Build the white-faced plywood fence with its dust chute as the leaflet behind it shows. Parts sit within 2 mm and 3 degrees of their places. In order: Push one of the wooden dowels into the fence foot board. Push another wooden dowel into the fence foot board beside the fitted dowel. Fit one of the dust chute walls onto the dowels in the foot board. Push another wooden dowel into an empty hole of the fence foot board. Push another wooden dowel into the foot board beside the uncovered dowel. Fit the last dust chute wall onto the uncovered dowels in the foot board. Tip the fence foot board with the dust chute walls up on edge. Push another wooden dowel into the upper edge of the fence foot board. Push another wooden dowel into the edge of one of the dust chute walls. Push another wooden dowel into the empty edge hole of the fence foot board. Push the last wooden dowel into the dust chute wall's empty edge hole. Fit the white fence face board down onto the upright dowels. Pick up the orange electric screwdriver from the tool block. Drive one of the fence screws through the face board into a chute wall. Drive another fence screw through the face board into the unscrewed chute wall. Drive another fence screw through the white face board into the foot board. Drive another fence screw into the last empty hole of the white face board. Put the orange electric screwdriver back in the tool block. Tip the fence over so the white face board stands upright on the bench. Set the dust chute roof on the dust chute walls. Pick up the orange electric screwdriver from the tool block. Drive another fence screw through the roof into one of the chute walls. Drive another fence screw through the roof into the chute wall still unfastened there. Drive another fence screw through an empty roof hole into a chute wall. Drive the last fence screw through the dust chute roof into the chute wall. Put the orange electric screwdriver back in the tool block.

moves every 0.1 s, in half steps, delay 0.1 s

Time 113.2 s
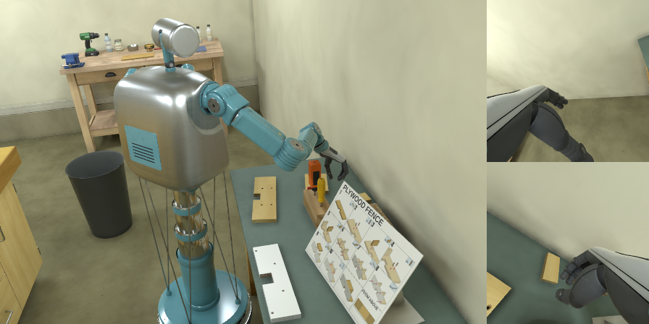C528 R579730634496600491597502478018t515530624i524563625m506563625e526670578 L443689760500600500439500421096t515512623i521394624m504394625e361672743

R570506416497518498500e508472482
R568510412498518496500e506474482
R566514411500516496500e502482485
R561520411502516497500e500488488
R560524410505516496500
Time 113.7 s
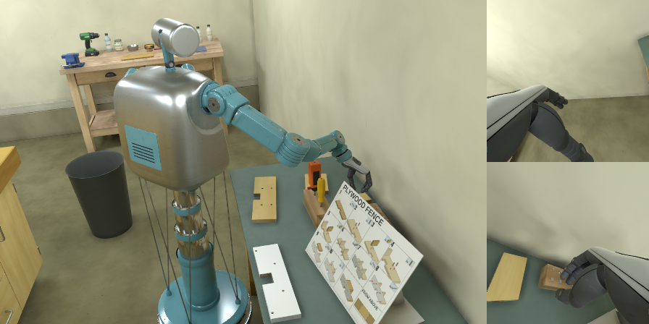C528 R597733611496599490593500463018t515530624i524563625m506563625e528664574 L443689760500600500439500421096t515512623i521394624m504394625e361672743

R558526409506516494500
R555530409507516495500
R550534414507516495500
R540530431507512495500
R526522452506508497500
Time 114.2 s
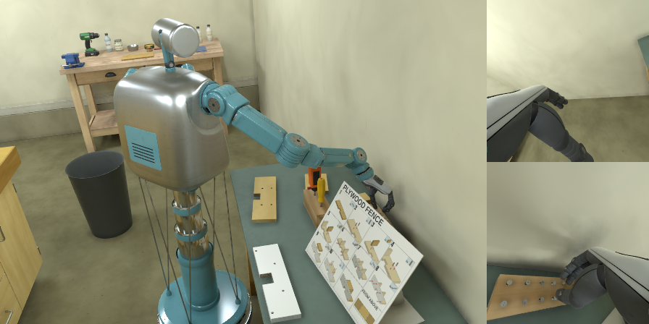C528 R612741588498600497586500450018t515530624i524563625m506563625e528665574 L443689760500600500439500421096t515512623i521394624m504394625e361672743

R515514470504506498500
R509510480
R505506491501502498500
hold
hold
